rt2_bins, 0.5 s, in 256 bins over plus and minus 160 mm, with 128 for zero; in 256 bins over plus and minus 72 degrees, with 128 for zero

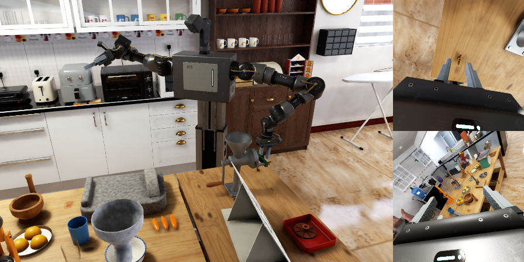R 407 -540 614, 95 -24 -21, -31 -86 -41, 110. L 222 416 101, 12 -5 -99, 64 -76 12, 34. Base. Camera 1742 550 926, -86 -31 -41, -33 94 -1

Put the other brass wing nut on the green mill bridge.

0 128 128 128 128 128 128 0 126 112 95 132 137 135 176 128 128 128
